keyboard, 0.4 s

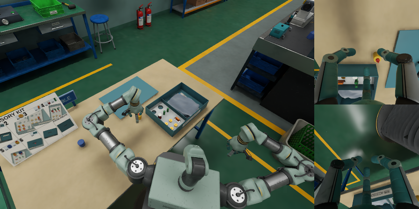R 501 913 408, 0 100 0, -97 0 24, 27, tips 0 -21 146, 19 11 147, -19 11 147. L -97 925 654, 1 100 1, -96 0 27, 60, tips 0 38 147, 33 -19 147, -33 -19 147. Base. Camera 1062, 4 77 64, 100 -5 0

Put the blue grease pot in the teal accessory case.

L> a85 f7 s38 i1 q9 x1
